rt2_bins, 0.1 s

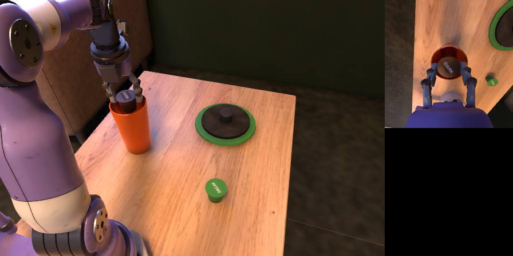R 303 97 169, 14 5 -99, 30 -95 0, 46. Camera -89 -204 529, 67 24 -71, 32 -95 -3

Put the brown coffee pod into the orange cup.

0 128 128 128 128 128 128 1
